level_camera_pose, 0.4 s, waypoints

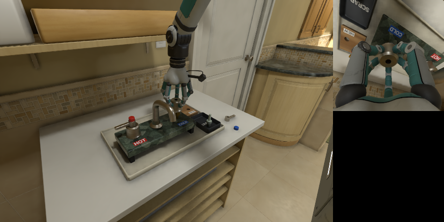R 41 315 616, 0 100 0, -98 0 -20, 44, tips 0 -29 146, 28 -9 146, 18 24 146, -18 25 146, -29 -9 146. Base. Camera 469, 0 51 86, 100 0 0
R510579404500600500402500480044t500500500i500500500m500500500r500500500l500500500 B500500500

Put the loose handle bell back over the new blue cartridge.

R511580404500600500402500480029t500511496i487504495m491486493r508488494l515505494
